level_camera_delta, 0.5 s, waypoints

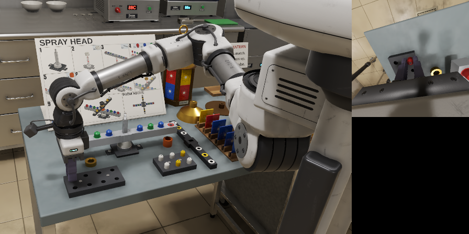R -219 560 716, 0 100 -1, -44 1 90, 16. Base. Camera 590, 4 46 89, 100 -9 0

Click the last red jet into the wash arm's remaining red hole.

R506472505500500500485 B500500500
